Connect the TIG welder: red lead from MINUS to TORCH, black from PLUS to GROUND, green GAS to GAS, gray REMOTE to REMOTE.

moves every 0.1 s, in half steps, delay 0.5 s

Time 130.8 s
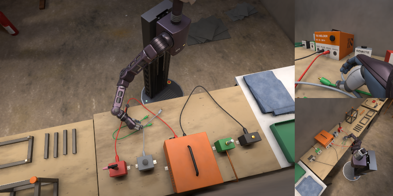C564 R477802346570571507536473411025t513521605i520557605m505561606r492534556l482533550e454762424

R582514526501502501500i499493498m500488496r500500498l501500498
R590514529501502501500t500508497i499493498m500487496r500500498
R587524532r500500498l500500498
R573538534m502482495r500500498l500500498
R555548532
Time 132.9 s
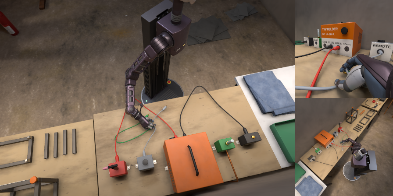C564 R499814351570571506534474410027t518521604i520556605m505564606r492534556l482532549e462771432

Rt495509498i500495499m500498500r500500498l501500498
Rt497499501i500499500m500502501r500500498l500500498
Rt497492503i500502501m500504502r500500498
Rt498494502i500501501m500503501r500500498
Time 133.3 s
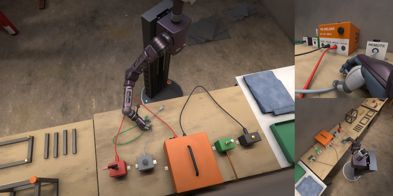C564 R493814350570571506534474410023t520520604i520554605m505556604r492534555l482533549e461770429

R501502501t499499501i500498501m500500501l500501499
R501506501t500505499i499494499m500497499r499501498l500501499
Rt500508498i499493498m500495499l500501498
Rt499509496i499492497m500495498r500501498
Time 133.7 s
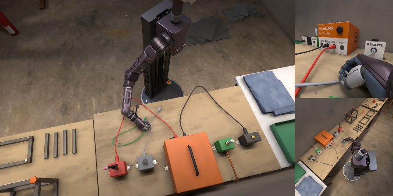C564 R492814349570572506534474410003t515535601i520549603m505552603r492534552l483533546e461770429

Rt499510496i499492498m500495499r500501498
Rm500495498l500501499
Rt501508497i498492497
Rt501508497i498491497m500494498r500501499
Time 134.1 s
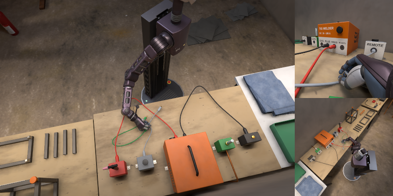C564 R491815349569572506534474410001t515536601i519548604m505551603r492534550l482534545e461770429

hold
Rm500494498
Rt502509496i498491496m500493498
R503500503t502508496m500494498
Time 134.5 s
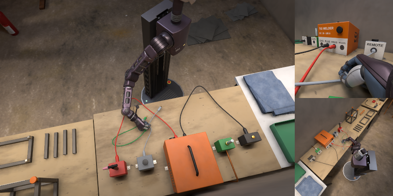C564 R492815349569572506534474410000t514541600i520546604m505549603r492535548l482535543e461770429

R503484503t501498500i499500499m500501500r500499501l501499502
R504466502501498504500t499479505i500515502m500514502r500498505l500499503e476480506
R503446500502492511500t499468505i501522502m500521502r500499505l501498506
R504440499503488521500t500471504i500525501m500522502r500499504
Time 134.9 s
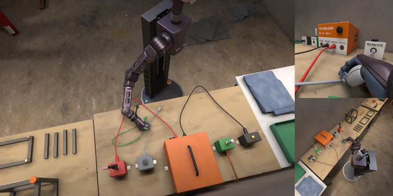C564 R491815349569572505534474410000t513541600i520545605m505548603r492536547l482535543e461770429

R503446497505484530500i499521499m500518500r500500502l500499503
R504454496508482536500t500493500i498516498m500512500r500500503
R504458496508482539500i498512498r500500503l500500501
R504460496509484540500r500499503
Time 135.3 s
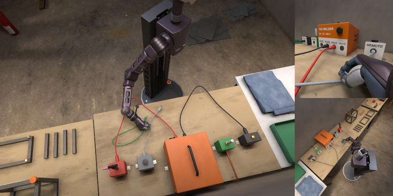C564 R491812349569572506535474410000t513538601i520547604m505550603r492535549l482535544e460769430

R504460496509486540500i499505500m501500500
R504460496509486540500i499503500m501497500
R506460498509488540500i500501500m501495500r499499500
R506462498510490542500m501494500
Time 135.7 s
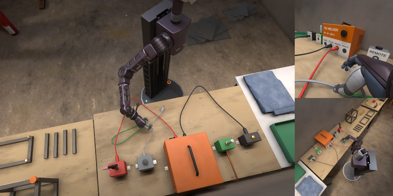C564 R491803349555583514547484413050t513510605i520571605m505574605r492535554l482533549e451759427

R506466498509492537500i499500500m501493500
R504472499509494532500i500500501m501493500r500500499e506470465
R503482500506496519500m501492500e507490481
Ri500501501m501493500
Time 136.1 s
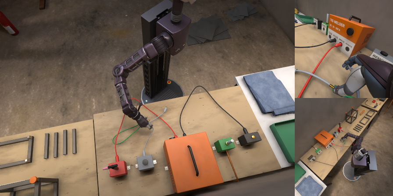C564 R491796349530593523557502418055t513509605i519575605m505577605r492534557l482533550e445745420

Ri500501500m501493500r500500499
hold
Rm500494499
hold
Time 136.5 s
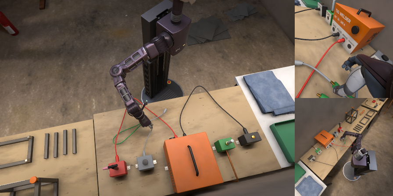C564 R491789349504595531558523422051t513509605i520571605m505573605r491533557l482533550e445735411

hold
R503498500i499504499m501495499
Ri499505499
hold
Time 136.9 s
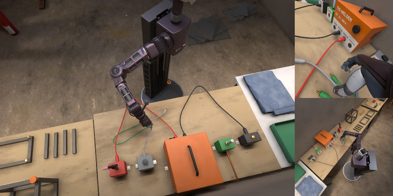C564 R490788349502595532558525423048t513509605i520569606m505571606r491533556l482533550e445735411

Ri500502500m500501500
Rt505503500i501507500m500502501
Rt526517498i503524497m500515502r501498506l500499503
Rt542537487i506542486m501535497r498514534l499502519
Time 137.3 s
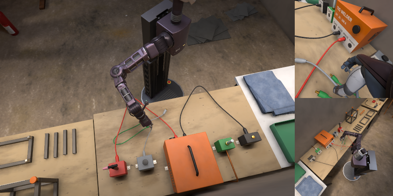C564 R490788349502595531559524423047t513509605i520568605m505569605r491533556l482533550e445735411

Rt539555472i507544478m500550483r493553544l490527537
Rt519550471i506531478m500545477r490586519l479563523
Rt504532479i503516484m499526482r492576493l478566502
Rt498513491i501508490m500511489r496548474
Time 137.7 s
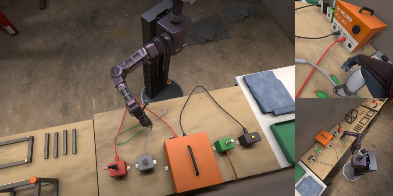C564 R490788348502595532559524423048t515510605i520571605m505572606r491533556l482533550e445735411

Rt498505497i500503496r498523474l495517485
Rt499502498r498514478l498506493
Rr498509483
Rt500501499r498505489
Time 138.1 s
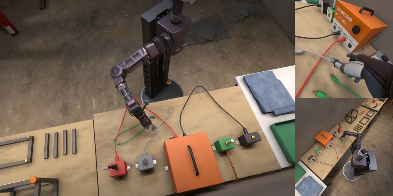C564 R490788349502595532559524423047t561559583i528616586m505621593r485577603l475558587e445735411

Rr499502495
Rm500498503r498501498
Rm500497503r499499503
Rr499497506
